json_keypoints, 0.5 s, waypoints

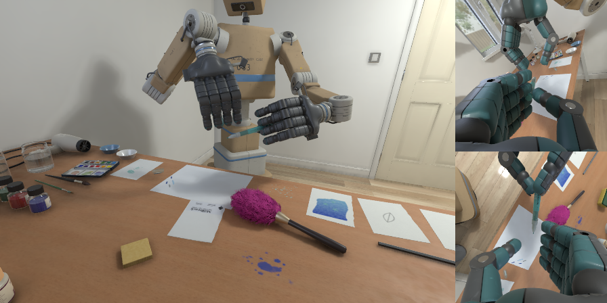R 564 -355 195, 32 11 -94, 93 -22 29, 41, tips 0 -35 181, 43 31 184, 14 31 184, -14 31 184, -43 31 184. L 614 -229 171, -11 -98 -18, -86 18 -47, 0, tips 0 15 178, 43 -9 183, 14 -9 183, -14 -9 183, -43 -9 183. Camera 1158 -595 332, -86 38 -35, 40 92 2
{"right": {"points": [525.1, -368.0, 307.8, 535.7, -348.5, 186.0, 592.0, -362.1, 203.8], "thumb": [0.0, -35.2, 180.7], "index": [42.7, 31.2, 183.9], "middle": [14.2, 31.2, 183.9], "ring": [-14.2, 31.2, 183.9], "little": [-42.7, 31.2, 183.9]}, "left": {"points": [627.5, -111.6, 192.5, 605.5, -227.1, 166.6, 622.7, -230.8, 176.0], "thumb": [0.0, 15.4, 177.7], "index": [42.7, -8.7, 182.7], "middle": [14.2, -8.8, 182.7], "ring": [-14.2, -8.7, 182.7], "little": [-42.7, -8.7, 182.7]}}

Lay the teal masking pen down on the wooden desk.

{"right": {"points": [531.7, -333.4, 320.8, 551.1, -308.2, 201.2, 605.4, -324.3, 221.8], "thumb": [0.0, -34.8, 180.6], "index": [42.7, 31.3, 183.8], "middle": [14.2, 31.3, 183.8], "ring": [-14.2, 31.3, 183.8], "little": [-42.7, 31.3, 183.8]}, "left": {"points": [627.6, -111.5, 192.5, 605.6, -227.0, 166.6, 622.8, -230.7, 176.1], "thumb": [0.0, -2.9, 169.4], "index": [42.7, 0.1, 178.7], "middle": [14.2, 0.6, 178.7], "ring": [-14.2, 0.1, 178.7], "little": [-42.7, -0.3, 178.7]}}
